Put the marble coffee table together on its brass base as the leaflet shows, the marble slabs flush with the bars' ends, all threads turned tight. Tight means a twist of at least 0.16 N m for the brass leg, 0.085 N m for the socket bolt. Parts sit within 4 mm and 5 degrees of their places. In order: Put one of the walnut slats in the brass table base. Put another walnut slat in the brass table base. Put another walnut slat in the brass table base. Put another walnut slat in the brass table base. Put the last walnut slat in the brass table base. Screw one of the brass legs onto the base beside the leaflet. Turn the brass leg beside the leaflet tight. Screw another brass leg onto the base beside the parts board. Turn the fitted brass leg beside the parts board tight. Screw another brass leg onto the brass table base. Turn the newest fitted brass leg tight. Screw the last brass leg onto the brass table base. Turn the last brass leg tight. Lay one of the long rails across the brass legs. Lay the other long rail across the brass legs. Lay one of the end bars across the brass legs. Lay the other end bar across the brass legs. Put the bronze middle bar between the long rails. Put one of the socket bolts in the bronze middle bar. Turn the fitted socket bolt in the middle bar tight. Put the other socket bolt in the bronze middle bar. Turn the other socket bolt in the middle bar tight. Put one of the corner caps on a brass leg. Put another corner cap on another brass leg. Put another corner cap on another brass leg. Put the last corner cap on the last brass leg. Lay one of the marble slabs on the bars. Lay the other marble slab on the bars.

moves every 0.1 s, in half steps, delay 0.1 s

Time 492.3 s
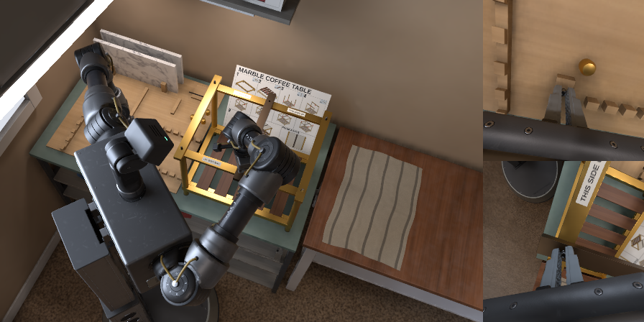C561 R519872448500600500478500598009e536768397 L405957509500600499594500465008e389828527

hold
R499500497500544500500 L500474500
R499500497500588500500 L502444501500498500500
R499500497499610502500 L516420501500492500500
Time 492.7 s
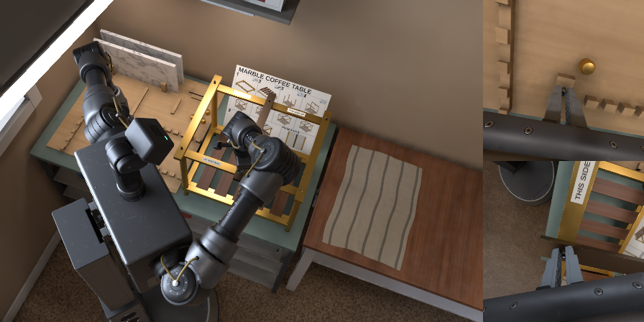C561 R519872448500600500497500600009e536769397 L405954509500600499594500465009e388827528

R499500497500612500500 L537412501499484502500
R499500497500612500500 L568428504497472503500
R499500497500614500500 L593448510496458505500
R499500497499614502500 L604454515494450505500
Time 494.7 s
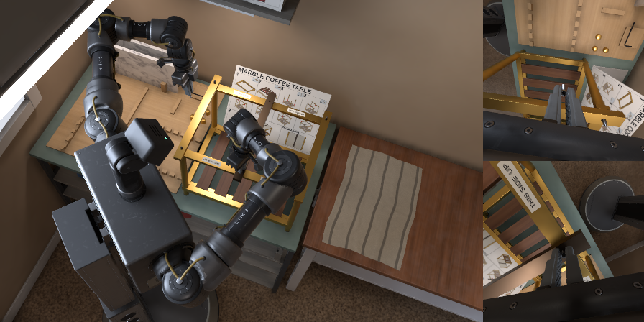C561 R519873447501600500429501429008e544782396 L473867527513599490540504592008e403796534

R498498499500612500500e498492499 L593436504499448504500e592420493
R498498499502612501500e501500498 L604456497500450506500e607420485
R498498499502614501500 L611472493502452507500e621422475
R498498499502612501500e503506499 L612488489502452507500e627448470
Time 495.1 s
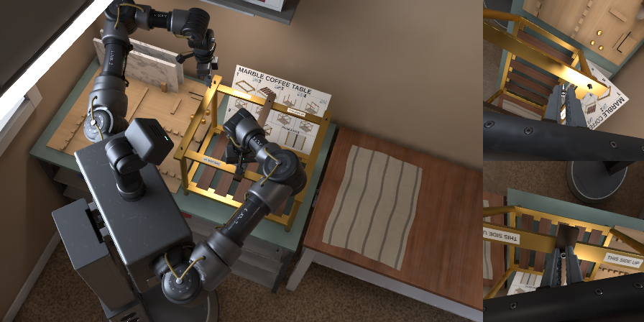C561 R519873447501600500400501501008e544781396 L492856528511599494506505600008e421781533

R500498500499604502500e503502499 L612496489502454507500
R498498499500568500500 L610506488500456506500
R500498500500530500500 L610510488500456506500
L615514487502456507500
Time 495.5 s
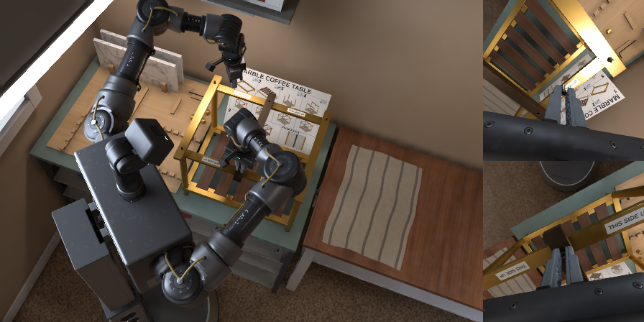C561 R519873447501600499418501557008e544783396 L517856525506600498469504595008e453774524

L615514487502458507500e638504426
L614516491501458509500e642512408
L606518495502460507500e636528398
L580532493503470505500
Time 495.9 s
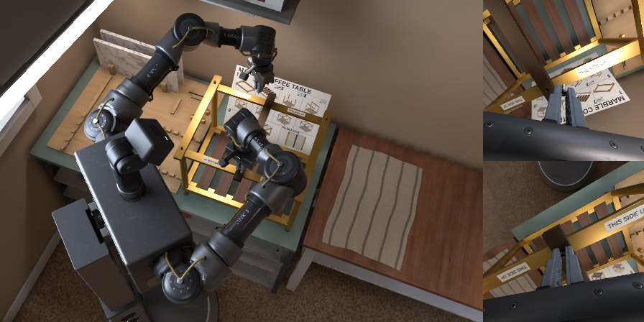C561 R519873447500600499418500558008e544783396 L538858523501600499446501584008e474775511

L547540496504482501500
L516532501502492501500
L503514503
hold
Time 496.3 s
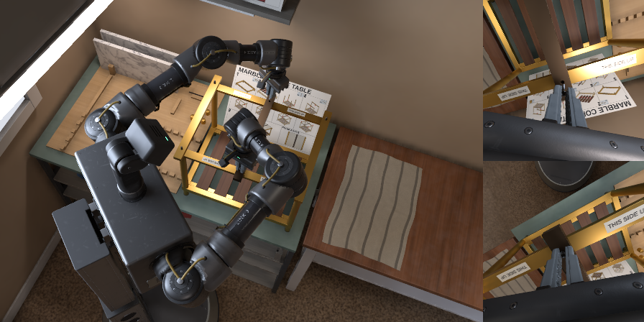C561 R519873447500600499418500557008e544783396 L547864523499600501436499577008e490783499

hold
L499506496
L499514496
L499518496
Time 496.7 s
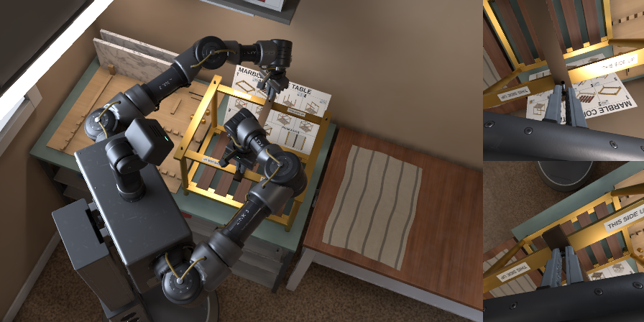C561 R519873447500600499418500557008e544783396 L547866522499600501436499577008e490784499

L501518498
hold
L500504500
hold
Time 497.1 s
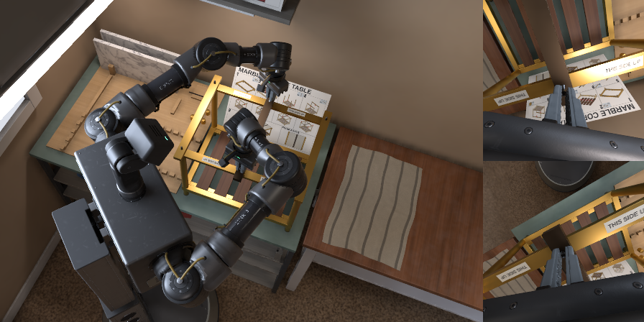C561 R519873447500600499418500557008e544783396 L547868522499600501436499577008e490786499

hold
L499508502
L499516502
L497520501
L497518501
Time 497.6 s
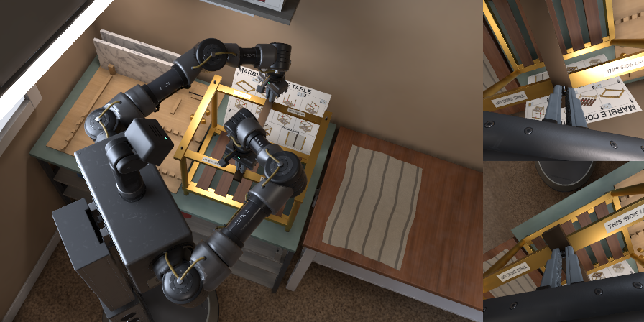C561 R519873447500600499418500557008e544783396 L547870523499600501436499577008e490787500

hold
L500504500
hold
hold
L499502502500546500500
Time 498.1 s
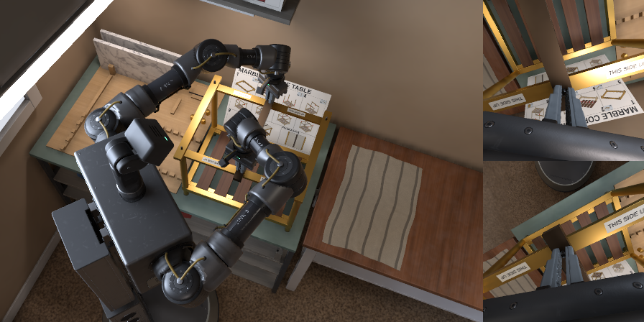C561 R519873447500600500418500557008e544783396 L547872522499600501436499577008e490788500

L499502502500592500500
L499502502500616500500e497496503
L500502500500618500500
L500502500499620502500e500504500
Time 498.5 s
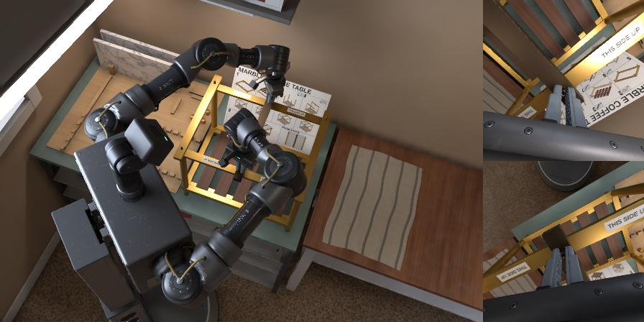C561 R519873447500600500418500557008e544783396 L547872523500600501481499598008e489786500

L500502500499620502500e503504497
L500502500500618500500e503504499
L500502500500618500500e499504502
L498502499500618500500
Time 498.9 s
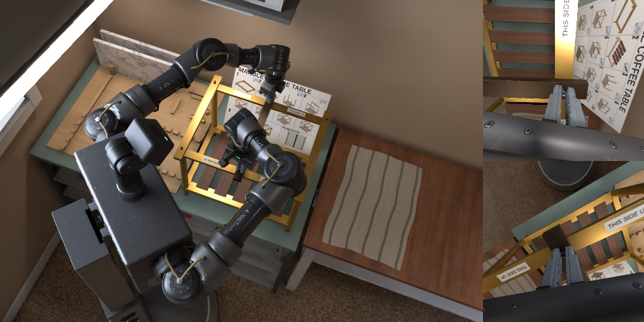C561 R519873447500600499418500557008e544783396 L547872523500600500568500573008e489787501

L498502499498618499500e499502502
L498502499497620501500e503506499
L498502499499616502500e506506495
L498502499500618500500e503502497
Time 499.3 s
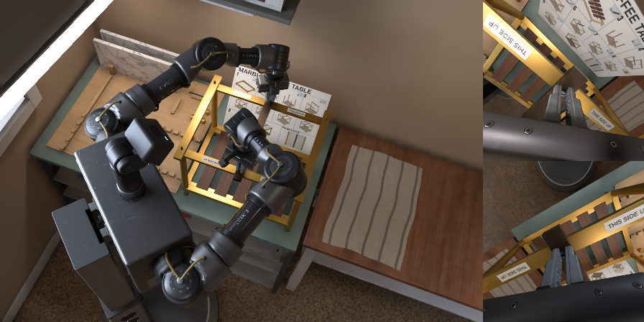C561 R519873447500600499418500557008e544783396 L547872523500600499600500509009e489787501

L498502499500618500500e500500500
L498502499500618500500e503506499
L498502499500618500500
L498502499499618502500e503502497
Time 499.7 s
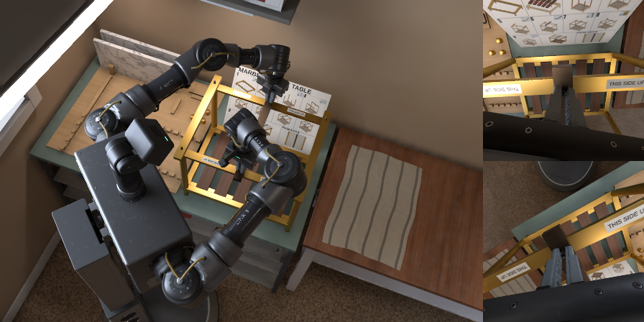C561 R519873447500600499418500557008e544783396 L547872523500600500574500433008e490787500

L498504499499618502500e503504497
L498504499499618502500e503502497
L498504499500618500500e499504502
L498504499499618502500e503506499
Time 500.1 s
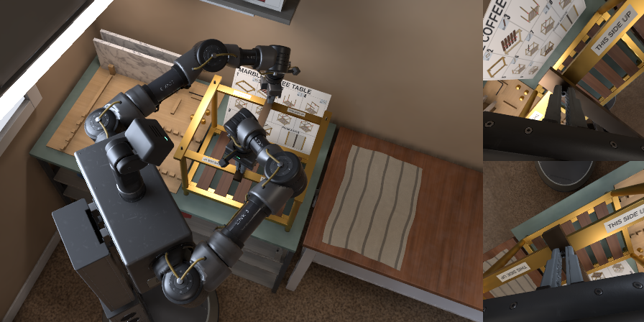C561 R519873447500600500418500557008e544783396 L547872523499600500490500400008e490787500

L497504501497620501500e503506499
L497504501499620502500e500500500
L497504501500618500500
L497504501500618500500
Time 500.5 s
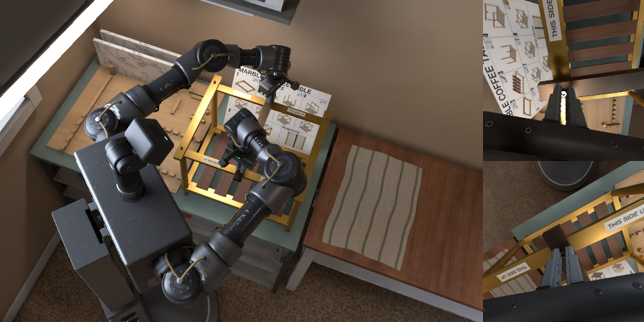C561 R519873447500600500418500557008e544783396 L547872522499600500420500440008e490786500

L497504501499612502500
L497504501499574502500
hold
L497504501500504500500
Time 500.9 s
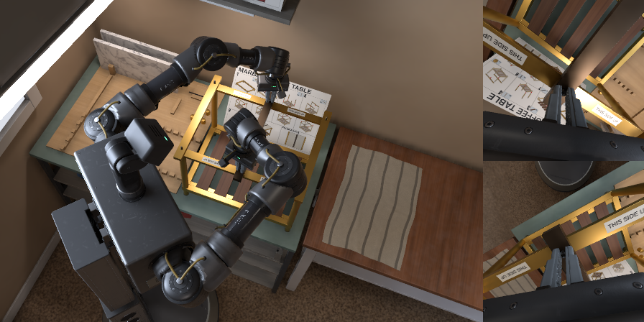C561 R519873447500600500418500557008e544783396 L547872522499600500400499498008e490783499

hold
hold
hold
R500498500500496500511 L497504501499496502511
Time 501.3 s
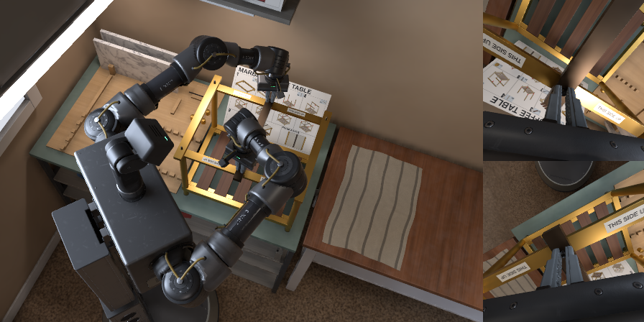C561 R519873447500600500418500557008e544783396 L547872522500600500400500500008e489782499

R500498500500486500500 L497504501499484502500
R500498500500450500500 L497504501502448501500
R498500499500412500500e489476501 L499502502502410501500e503528505
R498500499500390500500 L500498500500388500500
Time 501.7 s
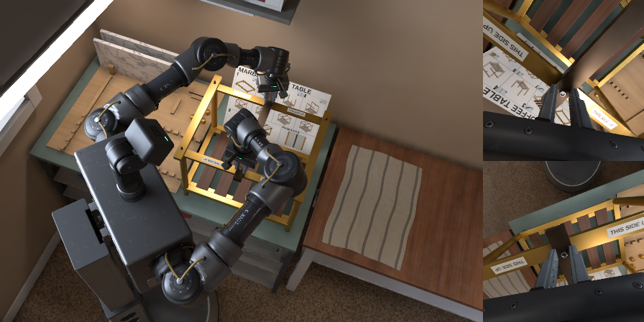C561 R519872447500600500407500537019e544782396 L547873523499600500403499477019e490784499

R498500499500386500500 L501500498500382500500
R500500500500384500500 L501498498502382501500
R500500500500386500500e484470503 L501500498502386501500
R501500498500384500500 L501500498500384500500e502512501
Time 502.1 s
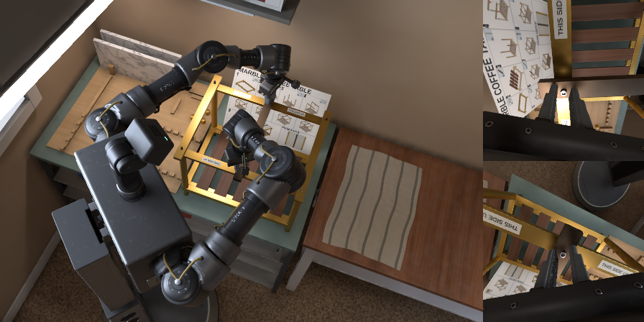C561 R519873448500600500409500459019e542777396 L547872523499600500450499413019e491790500

R500498500500386500500 L498500499500386500500e500502500
R498500499500386500500 L497500501500386500500e497500503
R500498500500386500500 L500498500502384501500e500498500
R500500500500386500500e494490500 L500500500502386501500e497498501
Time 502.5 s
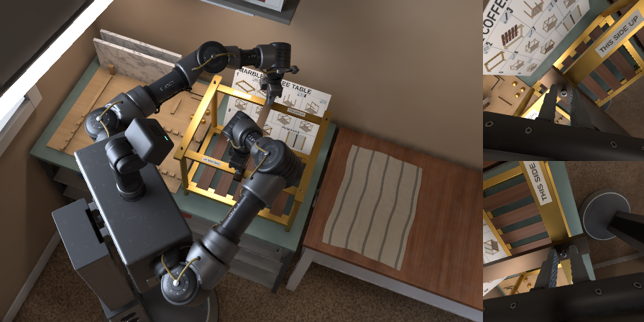C561 R519873447500600500466500406019e538771397 L546873523499600499528499404019e491791500

R500500500500386500500e503502499 L503498499502386501500
R501500498500386500500 L501500498500384500500e496500505
R501500498500386500500e501498498 L501500498500384500500
R498500499500386500500e503500499 L497500501502386501500e494496505
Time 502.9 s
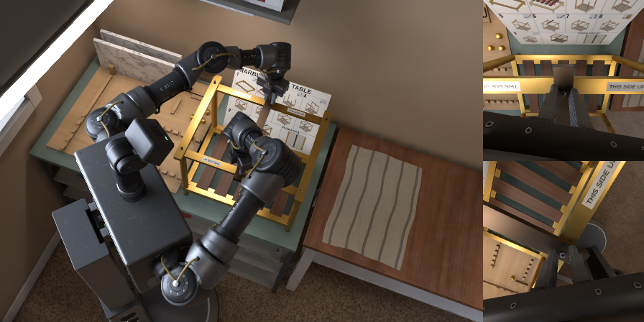C561 R520872447500600500553500415019e537769397 L547872522500600499593500463019e491791500

R497500501500386500500e507508498 L497500501502386501500e497496503
R500498500500386500500 L500498500500384500500e497494503
R501500498500384500500e503500499 L501500498500382500500e497498501
R501500498500386500500e500500500 L501500498500384500500
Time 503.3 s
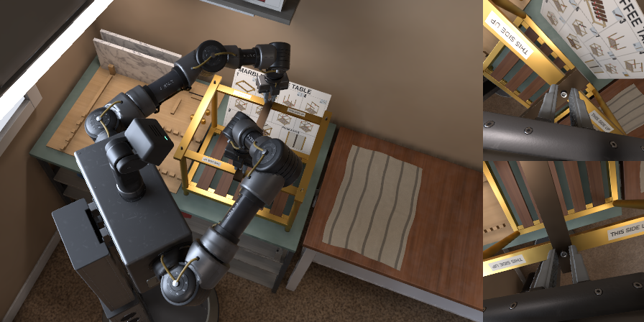C561 R519873447500600500595500469019e537769397 L547872523500600500594500533019e490791501

R500500500499386502500e504506499 L500500500502384501500e500500500
R500500500500384500500e502504501 L500500500502384501500
R500500500500386500500 L500498500502386501500e500496500
R500500500500386500500e497498501 L501500498500386500500e500498500
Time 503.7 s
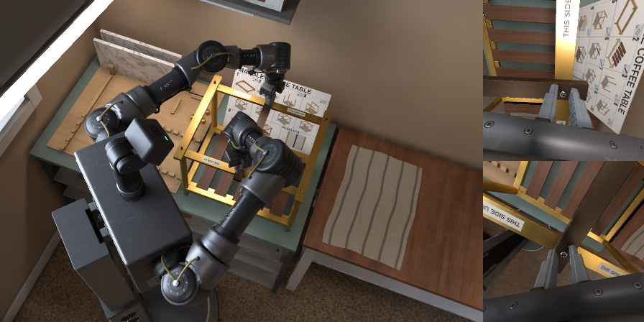C561 R519873447500600500588500547019e537770397 L547872523500600501541500591019e490791500

R498498499500386500500e500500500 L498498499500384500500e500496500
R498500499500384500500e504506499 L498500499500384500500e500500500
R501500498500386500500e500500500 L500500500500384500500e500500500
R500500500500386500500e500502500 L500500500500384500500
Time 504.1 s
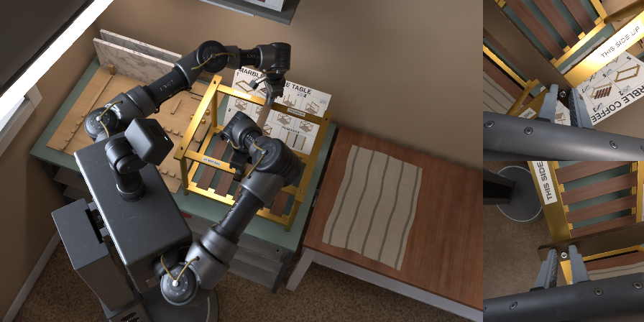C561 R519873447500600500527500596019e537769397 L546872523499600500463499593019e491791500

R500500500500386500500 L500500500502384501500e503506499
R500500500500384500500 L501500498502384501500
R501498498500390500481 L501498498502390501481
R501498498500426500500 L499500497500426500500
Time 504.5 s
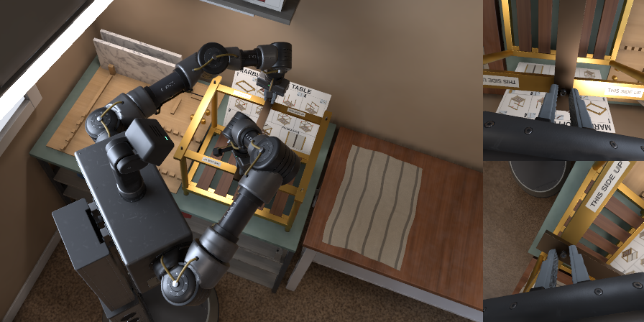C561 R519873447500600500450500586019e535768397 L547872523499600501407499537019e491792499

R500500500500474500500 L501502498501474498500
R500500500500534500500 L501502498500536500500
R500500500500584500500 L500502500500586500500e492478506
R500500500499612502500 L500502500500614500500
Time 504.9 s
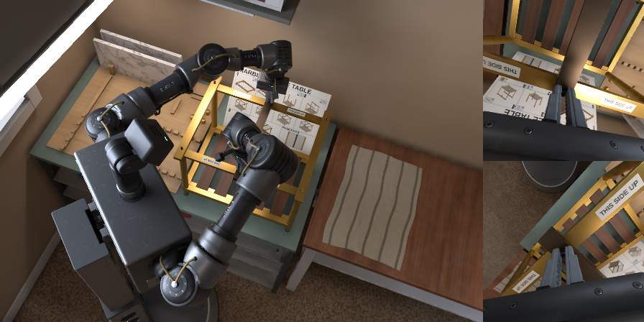C561 R519872447500600500446500584008e534766398 L547872522499600501405499532009e492794499

R500500500499616502500 L500502500498618499500
R500500500500616500500 L500502500497620501500
R501500498500616500500 L500502500499618502500
R501500498500616500500 L500502500500618500500e497490501
